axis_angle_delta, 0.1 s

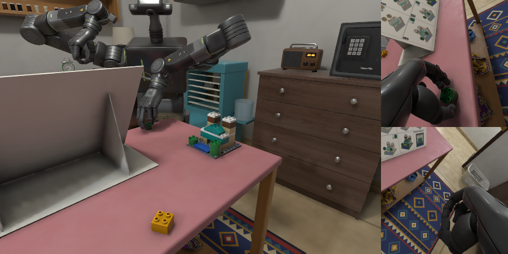R 357 -241 233, 0 0 -100, 87 -50 0, 0, tips 17 42 103, 21 52 106, 7 44 67, -10 42 59, -21 40 53. L 433 7 22, 0 0 -100, -94 34 0, 38, tips 15 -20 124, 24 -72 126, 6 -73 125, -10 -40 66, -21 -39 59. Base. Camera 1223 198 317, -93 -3 -36, -3 100 0

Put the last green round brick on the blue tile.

right position: 0.0 0.0 0.0; rotation: -1.00 0.01 0.03 0.1; thumb: 0.2 1.1 -0.6; index: 0.1 -0.9 -0.6; middle: 0.0 0.0 -0.3; ring: -0.1 0.1 -0.3; little: 0.0 0.1 -0.2
left position: 0.0 0.0 0.0; gripper: 2.9; thumb: 0.0 -0.4 0.0; index: 0.0 0.6 0.0; middle: 0.0 0.5 0.0; ring: 0.0 -0.1 0.0; little: 0.0 0.0 0.0
base: 0.0 0.0 0.0
